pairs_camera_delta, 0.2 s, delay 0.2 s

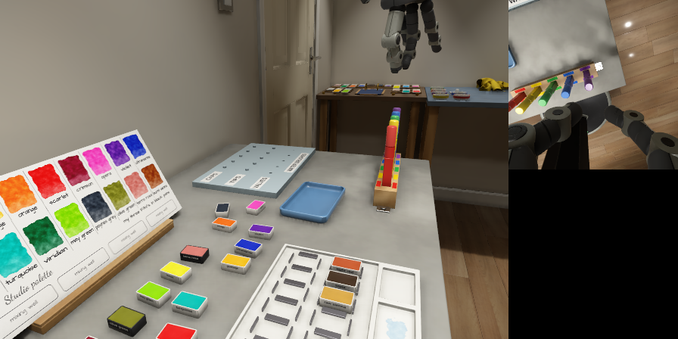R 326 -243 763, 10 92 39, 69 -34 63, 26, tips 0 -25 176, 30 125 157, 0 23 178, -30 125 157. Base. Camera 302, -4 -94 -34

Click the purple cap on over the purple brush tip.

done
